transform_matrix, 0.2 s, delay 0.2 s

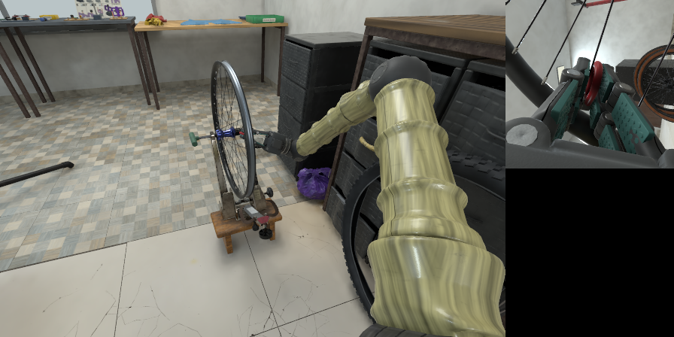R 809 -463 618, 40 83 38, -20 48 -85, 12. Base. Head -33 36. Camera 124 -48 1040, 68 -44 -59, -54 -84 0
matrix: 0.894 -0.202 0.401 0.809 -0.265 0.483 0.834 -0.463 -0.362 -0.852 0.378 0.618; gripper: 0.012
base: 0.000 0.000 0.000
head: -0.574 0.626

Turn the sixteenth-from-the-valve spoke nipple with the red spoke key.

matrix: 0.894 -0.315 0.319 0.810 -0.266 0.201 0.943 -0.464 -0.361 -0.928 0.096 0.620; gripper: 0.006
head: -0.572 0.627
